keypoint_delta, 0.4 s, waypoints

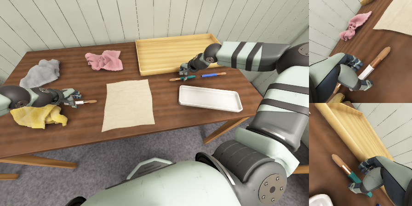R 173 494 515, 0 100 1, -21 -1 98, 45, tips 13 11 104, 18 69 106, 3 68 105, -10 69 102. L -404 500 331, 0 100 0, 10 0 -99, 46, tips 13 -10 105, 18 -69 106, 3 -69 105, -10 -69 102. Base. Head -18 57. Camera 523, 0 84 54, 100 0 0

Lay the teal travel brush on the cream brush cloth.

R501514500t500500500i500500500m500499500r500500500 L500514499500500496499500505t500500501i500500500m500500500r500500500
